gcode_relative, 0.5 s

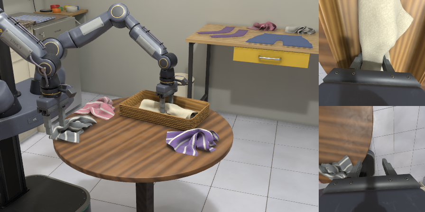R 399 -200 132, 0 0 -100, 5 -100 0, 62. L 557 358 18, 0 -4 -100, -14 -99 4, 53. Camera 1275 -1134 731, -42 82 -39, 89 45 0

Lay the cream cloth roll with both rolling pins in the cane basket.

T2 G91 G1 X0.8 Y0.6 Z7.1 A0.1 B0.0 C0.3 S43.4
